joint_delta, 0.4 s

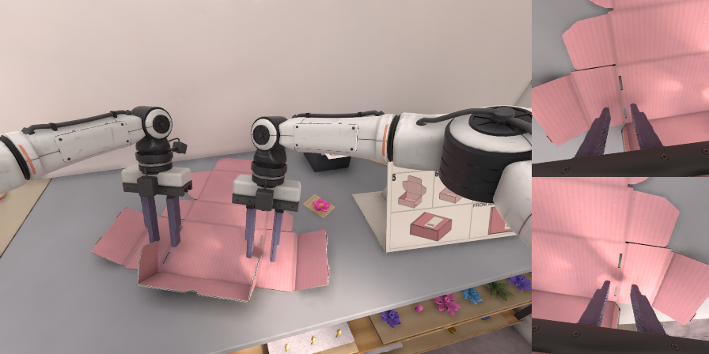R joints 91 6 -109 62 121 -83 61, 451 -8 29, -37 10 -93, -20 -98 -2, 39. L joints 87 25 -99 60 103 -99 24, 494 210 32, -38 4 -93, -18 -98 3, 39. Torso joints 302. Base. Camera 155 -4 500, 76 -3 -65, -4 -100 0

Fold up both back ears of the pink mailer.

R592600446683367665585500 L521596529592435671489500 B500500500
